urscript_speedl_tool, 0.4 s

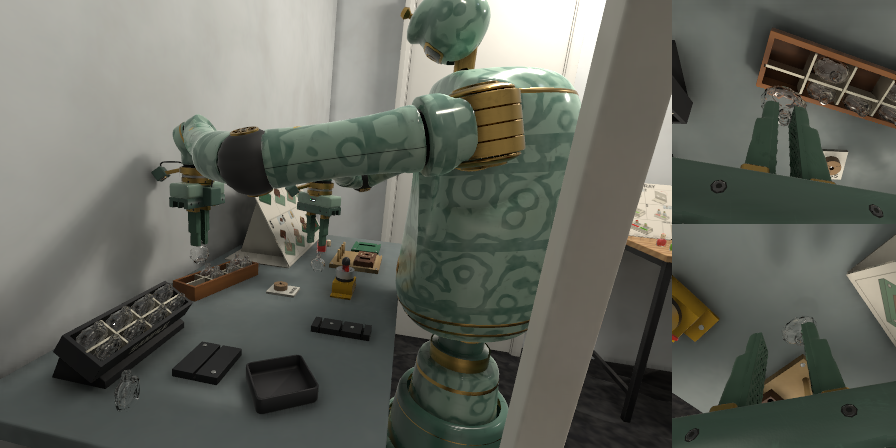R -33 247 940, 0 100 -1, -78 0 63, 30. L -273 217 757, 2 100 -1, 38 0 93, 11. Base. Camera 343, 2 21 98, 100 -8 0

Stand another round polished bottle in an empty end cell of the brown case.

speedl(in_tool([-0.051, 0.021, 0.028, -0.02, 0.00, -0.11]), a=5) # right
rq_move(186) # right
speedl(in_tool([0.051, 0.005, 0.044, -0.01, 0.00, -0.22]), a=5) # left
rq_move(255) # left
set_base([0.000, 0.000, 0.000])
